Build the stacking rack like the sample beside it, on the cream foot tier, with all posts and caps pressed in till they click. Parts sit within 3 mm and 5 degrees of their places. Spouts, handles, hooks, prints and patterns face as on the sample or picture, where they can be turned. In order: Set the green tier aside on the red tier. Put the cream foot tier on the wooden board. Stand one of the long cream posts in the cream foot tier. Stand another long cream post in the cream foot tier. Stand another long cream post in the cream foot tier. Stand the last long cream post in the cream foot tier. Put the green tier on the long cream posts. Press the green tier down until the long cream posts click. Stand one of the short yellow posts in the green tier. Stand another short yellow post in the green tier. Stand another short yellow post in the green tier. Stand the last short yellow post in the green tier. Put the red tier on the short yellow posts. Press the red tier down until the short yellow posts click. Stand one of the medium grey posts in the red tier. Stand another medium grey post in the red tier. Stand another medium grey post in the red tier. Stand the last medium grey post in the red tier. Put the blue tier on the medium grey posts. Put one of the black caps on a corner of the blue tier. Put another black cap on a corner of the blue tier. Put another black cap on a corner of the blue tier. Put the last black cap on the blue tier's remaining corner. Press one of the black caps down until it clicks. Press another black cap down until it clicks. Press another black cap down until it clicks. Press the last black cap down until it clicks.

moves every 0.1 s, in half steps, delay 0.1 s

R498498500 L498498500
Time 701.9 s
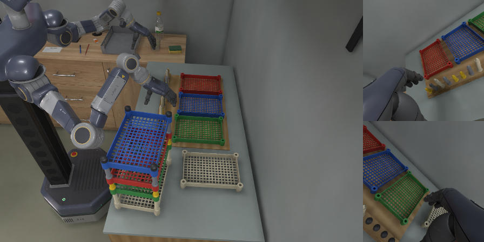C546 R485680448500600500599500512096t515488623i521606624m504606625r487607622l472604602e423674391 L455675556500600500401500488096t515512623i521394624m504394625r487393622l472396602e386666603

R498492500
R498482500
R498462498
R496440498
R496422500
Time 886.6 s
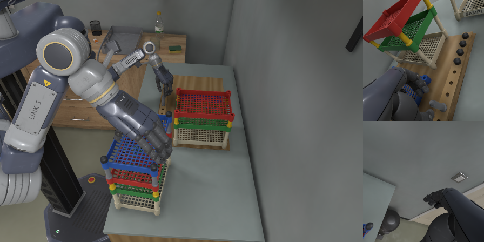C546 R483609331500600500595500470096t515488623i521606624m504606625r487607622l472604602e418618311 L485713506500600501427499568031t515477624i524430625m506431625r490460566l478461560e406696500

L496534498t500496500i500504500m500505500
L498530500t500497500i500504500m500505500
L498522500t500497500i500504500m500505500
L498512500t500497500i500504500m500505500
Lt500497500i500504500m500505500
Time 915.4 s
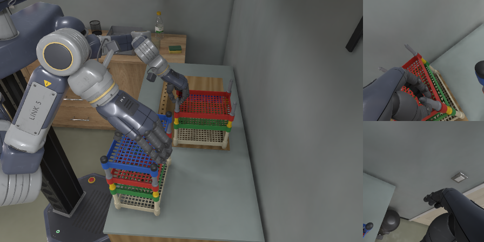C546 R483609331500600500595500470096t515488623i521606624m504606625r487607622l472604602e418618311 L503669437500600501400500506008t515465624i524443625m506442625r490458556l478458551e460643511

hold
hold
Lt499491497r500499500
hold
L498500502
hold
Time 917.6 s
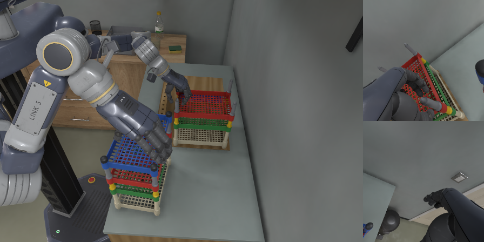C546 R483609331500600500595500470096t515488623i521606624m504606625r487607622l472604602e418618311 L503669437500600500400500506032t515477624i524430625m506430625r490460565l479461558e459643511

L498482500
L498472500e506480497
L496460502e506472499
L497446506e508468495
L495450527e493480515
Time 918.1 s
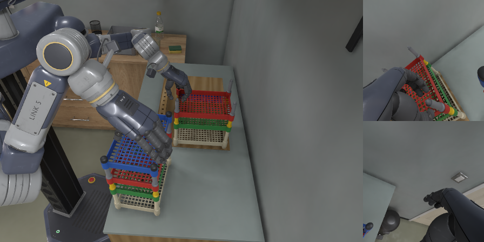C546 R483609331500600500595500470096t515488623i521606624m504606625r487607622l472604602e418618311 L503663437500600500400500506032t515477624i524430625m506430625r490460566l479461560e460639511

L492472559e470500539
L489498588500502500500e442520564
L486518602498508500500
L487530606500512500500
L487536604500512500500
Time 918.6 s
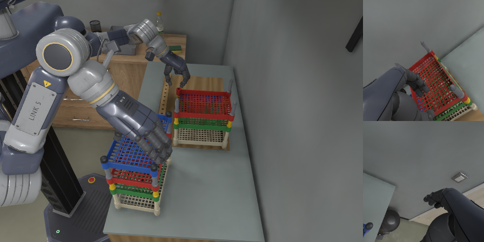C546 R483609331500600500595500470096t515488623i521606624m504606625r487607622l472604602e418618311 L501658454501600500400501508032t515477624i524430625m506430625r490460566l479461560e448641523

L488538602500510500500e402550544
L488538600500508500500e403544534
L488540600500508500500e406544522
L486540600502508500500
L486540602502506500500
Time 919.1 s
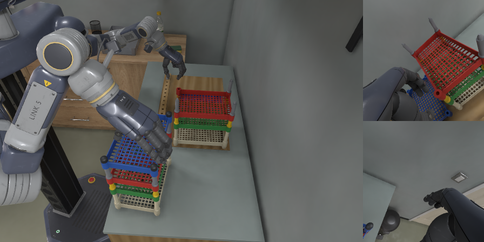C546 R483609331500600500595500470096t515488623i521606624m504606625r487607622l472604602e418618311 L498668480501600499401501517032t515477624i524430625m506430625r490460566l479461560e421656534

L488540602500508500500
L488538600500508500500e448538487
L488538600502508500500e469552475
L486538602502508500500e490562463
L486538602502508500500e504556461
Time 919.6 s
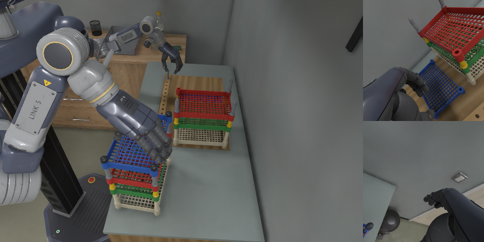C546 R483609331500600500595500470096t515488623i521606624m504606625r487607622l472604602e418618311 L495680511501600499403501525032t515477624i524430625m506430625r490460566l479461560e404668531

L488540600502508500500e515542466
L488540600502508500500e521530474
L486540598502508500500e521512488
L486540598502510502500
L488542598502512500500
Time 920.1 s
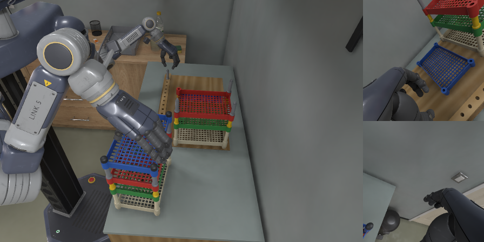C546 R484609331500600500595500470096t515488623i521606624m504606625r487607622l472604602e418618311 L491692539501600499405501532032t515477624i524430625m506430625r490460566l479461560e407678523

L488546598502510500500
L489550590500506500500
L490556577
L492552557
L493540531
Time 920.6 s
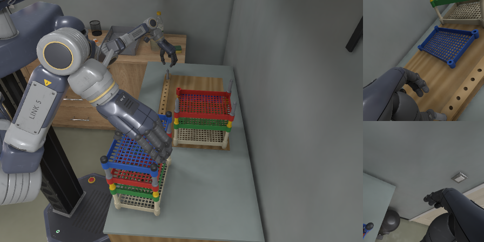C546 R483609331500600500595500470096t515488623i521606624m504606625r487607622l472604602e418618311 L489706565500600499408501539032t515477624i524430625m506430625r490460566l479461560e411671528

L495524511
L496510500502500500500
hold
L498498498
hold
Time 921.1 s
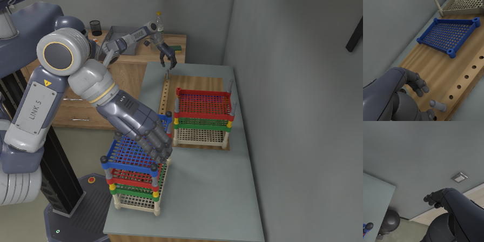C546 R483609331500600500595500470096t515488623i521606624m504606625r487607622l472604602e418618311 L488712569500600500408500539032t515477624i524430625m506430625r490460566l479461560e413671528

L498502498t500495500i500504500m500505500
L498512498
L498522498i500504500m500505500
L498530500t500496500i500505500m500505500
L498530500t500496500m500505500
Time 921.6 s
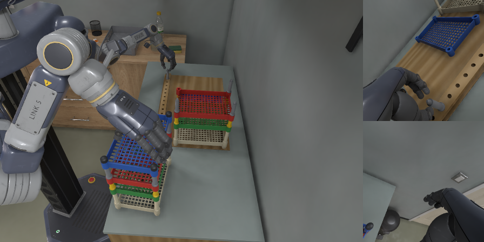C546 R483609331500600500595500470096t515488623i521606624m504606625r487607622l472604602e418618311 L488716569500600500408500539022t515472624i524434625m506435625r490460566l479461560e413671528

L498524498t500496500i500505500m500505500
L498514498t500496500i500505500m500505500
Lt500496500i500505500m500505500
Lt500496500i500505500m500505500
Lt500499500i500501500m500501500
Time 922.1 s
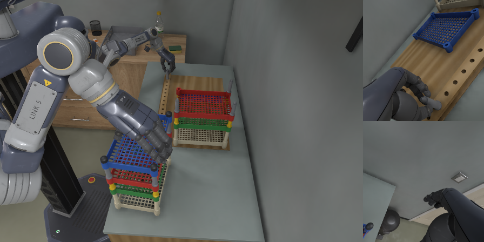C546 R483609331500600500595500470096t515488623i521606624m504606625r487607622l472604602e418618311 L488721569500600500408500539010t515467625i524441626m506442626r490460566l479461560e414673527

Lt500495498i499502499m500502498r500500499l500500499
Lt501490496i499503498m500504497r500500497l500500497
Lt501488496i499505498m500505497
L498490498r500500497l501500497
L498476498r500500497l501499498
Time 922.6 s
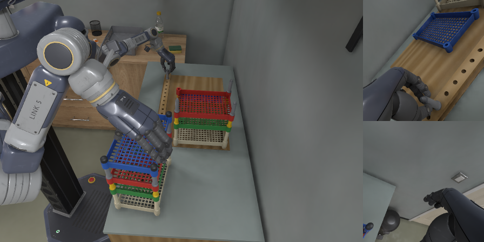C546 R484609331500600500595500470096t515488623i521606624m504606625r487607622l472604602e418618311 L488721569500600500408500539008t516466624i524442625m507443625r490460563l479461557e414673527

L498452496l501499498e491488511
L497424494r500500497l500500498
L500406480
L504402459r500499497l500500498
L508412437500498500500
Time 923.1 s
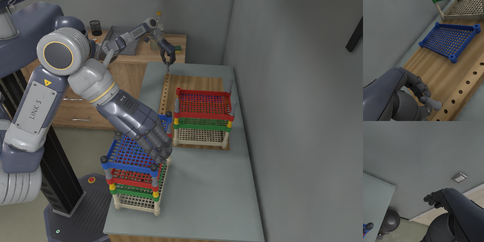C546 R483609331500600500595500470096t515488623i521606624m504606625r487607622l472604602e418618311 L489703566500600500408500539008t516465624i524442625m507443625r490460559l479460554e411670529

L510424421500490500500e487512495
L511434410500486500500r500499498l500499498
L512444404498488500500
L514448402498490500500
L514450400500490500500r499499499l500499499
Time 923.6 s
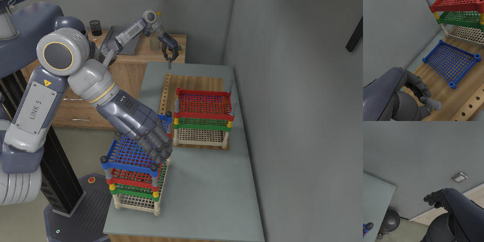C546 R483609331500600500595500470096t515488623i521606624m504606625r487607622l472604602e418618311 L492686546500600500405500531008t516465624i524442625m507443625r490458557l478459551e409673527

L514450400500490500500e518500496
L514450400498490498500e524494500
L512450402498490500500e534488500
L512450402500488500500e544482499
L514450400500488500500e552476501
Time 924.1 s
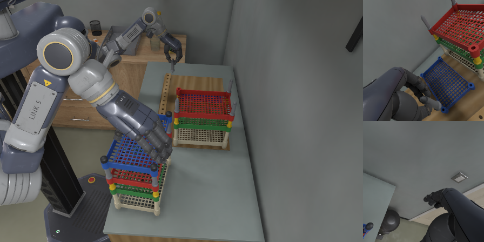C546 R483609331500600500595500470096t515488623i521606624m504606625r487607622l472604602e418618311 L497671516500600501402500520008t516465624i524442625m507443625r490457556l478458550e415673526

L514450400498490500500e560470498
L514452400498488500500e568464495
L514452400500484500500e568448499
L512464402500486500500e560442500
L511480410e553454490
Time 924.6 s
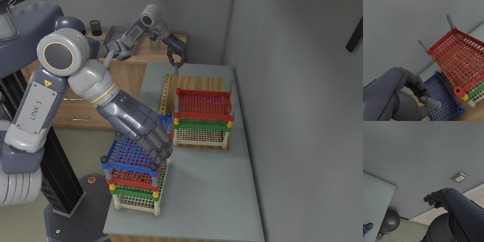C546 R484609331500600500595500470096t515488623i521606624m504606625r487607622l472604602e418618311 L502658488500600501400500508008t516465624i524442625m507443625r490457556l478458550e432663526

L509498431498496498500e534468494
L504516461e508484501
L499520486
hold
hold
